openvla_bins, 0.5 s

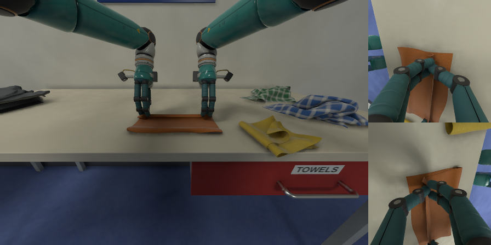R 74 -35 409, -1 100 3, 1 3 -100, 0, tips 0 -8 146, 12 4 148, -12 3 147. L -132 -35 411, -1 100 3, 0 -3 100, 0, tips 0 6 146, 12 1 145, -12 -5 148. Base. Head 0 26. Camera 976, 0 -90 -44

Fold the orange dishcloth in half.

129 122 145 147 129 129 0 128 128 128 128 128 128 128 128 128 127 124 139 148 128 128 1 128 128 128 128 128 128 128 128 128 128 128 128 128 128
